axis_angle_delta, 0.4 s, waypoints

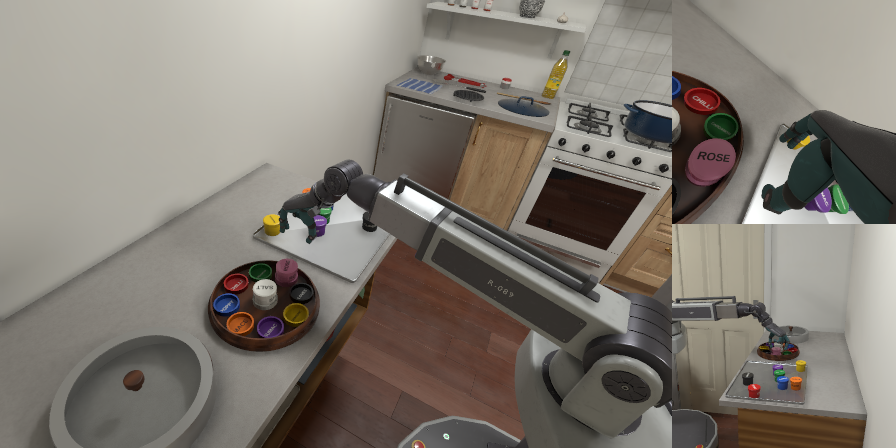R 658 -322 963, 0 0 -100, 91 -42 0, 64, tips 15 8 122, 24 87 123, 6 87 123, -9 31 79, -18 32 70. Camera 508 419 1565, 5 -80 -60, -99 -13 9

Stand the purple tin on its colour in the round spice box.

position: -3.2 -13.1 -1.8; rotation: -0.93 0.10 -0.34 0.3; gripper: 6.4; thumb: 0.0 -0.1 0.1; index: 0.0 0.0 0.0; middle: 0.0 0.0 0.0; ring: 0.0 0.0 -0.1; little: 0.0 0.0 0.0
